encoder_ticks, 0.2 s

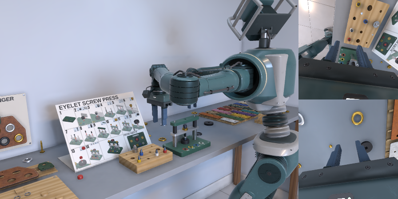R joints 77 47 -83 92 -99 89 -116, 495 -249 116, -1 -1 -100, -33 -94 2, 39. L joints 89 81 -85 125 -88 93 -60, 347 332 196, 0 -1 -100, 96 -27 0, 45. Torso joints 430. Base. Camera -272 1241 540, 58 -78 -22, -81 -59 -3
2924,2585,1108,3099,922,3062,728,39,3058,2964,1085,3475,1052,3106,1360,45,430,0,0,2048

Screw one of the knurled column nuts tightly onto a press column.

2926,2582,1107,3099,921,3064,732,39,3057,2967,1084,3472,1052,3104,1355,45,430,1,4,2061
